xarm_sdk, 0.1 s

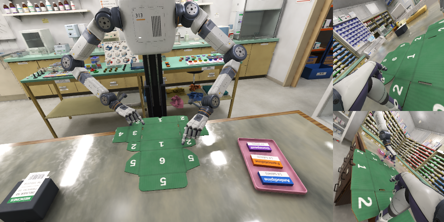R 297 -136 30, 25 32 -91, 55 73 40, 72, tips 15 -12 123, 16 105 124, 6 43 75, -10 40 66, -22 39 60. L 483 139 31, 23 -25 -94, -64 69 -34, 73, tips 15 13 123, 16 -105 124, 6 -44 75, -10 -40 66, -21 -39 60. Base. Camera 1041 -15 569, -84 7 -53, 12 99 -5
right.set_servo_cartesian([296.7, -135.7, 29.6, 156.1, 0.1, 143.0])
right.set_gripper_position(634)
right.move_thumb(15.2, -12.3, 122.9)
right.move_index(15.6, 105.5, 123.8)
right.move_middle(5.7, 43.1, 74.6)
right.move_ring(-10.1, 40.2, 66.0)
right.move_little(-21.5, 39.2, 59.9)
left.set_servo_cartesian([482.9, 139.1, 31.4, -160.1, 0.2, -137.2])
left.set_gripper_position(648)
left.move_thumb(14.6, 13.5, 122.5)
left.move_index(15.6, -105.5, 123.8)
left.move_middle(6.1, -44.0, 74.6)
left.move_ring(-9.9, -40.0, 66.0)
left.move_little(-21.2, -39.2, 59.8)
base.move(0.0, 0.0, 0.0)

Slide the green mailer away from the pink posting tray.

right.set_servo_cartesian([302.2, -146.3, 29.8, 156.1, 0.1, 143.0])
right.set_gripper_position(630)
right.move_thumb(15.1, -12.0, 123.2)
right.move_index(15.5, 105.6, 124.0)
right.move_middle(6.0, 43.4, 75.4)
right.move_ring(-10.4, 40.0, 66.5)
right.move_little(-21.2, 39.3, 59.8)
left.set_servo_cartesian([468.9, 135.7, 30.5, -160.0, 0.1, -139.1])
left.set_gripper_position(645)
left.move_thumb(17.5, 13.0, 122.7)
left.move_index(15.7, -105.7, 124.2)
left.move_middle(6.1, -44.0, 74.5)
left.move_ring(-10.0, -40.4, 66.7)
left.move_little(-20.9, -39.3, 59.7)
base.move(0.0, -0.1, 0.0)
